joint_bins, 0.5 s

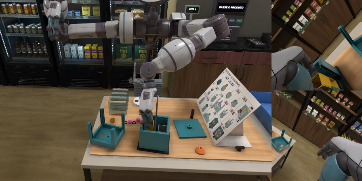R joints 22 83 48 116 89 -100 21, 495 -543 478, 0 0 -100, 100 0 0, 119, tips 21 -14 152, 30 130 154, 6 130 155. L joints 131 16 -120 91 62 -62 75, 831 -32 134, 5 22 -97, -99 15 -1, 19, tips 22 -30 153, 23 -84 155, 9 -56 79. Torso joints 458. Base. Camera 1608 -92 764, -87 -1 -50, -2 100 1

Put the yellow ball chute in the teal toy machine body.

128 128 128 128 128 128 128 255 128 128 128 128 128 128 128 128 128 126 128 128 127 125 128 129 9 128 128 128 128 128 128 128 128 128 128 128 128 128
